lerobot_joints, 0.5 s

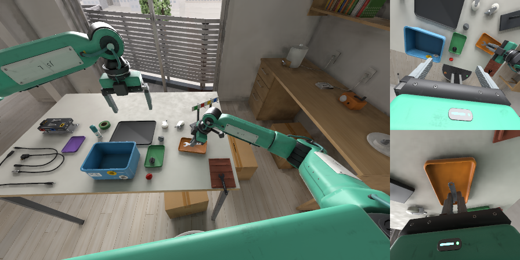R joints 52 33 -64 96 -111 72 -26, 594 -72 33, 8 42 -91, -98 18 0, 11. L joints 102 36 -87 101 -79 98 -114, 570 144 319, 0 0 -100, 0 -100 0, 110. Torso joints 648. Camera 135 -12 638, 67 -11 -73, -16 -99 0
{"right_j1.pos": 51.6, "right_j2.pos": 32.8, "right_j3.pos": -64.4, "right_j4.pos": 96.4, "right_j5.pos": -110.6, "right_j6.pos": 72.4, "right_j7.pos": -26.1, "right_grip.pos": 10, "left_j1.pos": 101.8, "left_j2.pos": 36.1, "left_j3.pos": -87.3, "left_j4.pos": 101.1, "left_j5.pos": -78.8, "left_j6.pos": 97.6, "left_j7.pos": -114.0, "left_grip.pos": 100, "t1.pos": 647.6}

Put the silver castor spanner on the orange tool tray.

{"right_j1.pos": 51.1, "right_j2.pos": 32.6, "right_j3.pos": -64.7, "right_j4.pos": 95.6, "right_j5.pos": -111.0, "right_j6.pos": 71.6, "right_j7.pos": -26.8, "right_grip.pos": 0, "left_j1.pos": 101.8, "left_j2.pos": 36.1, "left_j3.pos": -87.3, "left_j4.pos": 101.1, "left_j5.pos": -78.8, "left_j6.pos": 97.6, "left_j7.pos": -114.0, "left_grip.pos": 100, "t1.pos": 647.6}
